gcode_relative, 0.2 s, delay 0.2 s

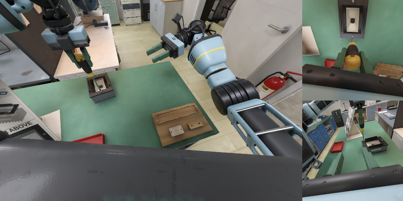R 566 27 248, -45 85 -26, 88 47 0, 50. L 500 296 242, -1 0 -100, 31 -95 0, 33. Base. Head 4 55. Camera 163 5 488, 58 4 -82, 6 -100 0

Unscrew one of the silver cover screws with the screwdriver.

T2 G91 G1 X0.1 Y1.9 Z-0.2 A-0.4 B-0.1 C-25.1 S0.2
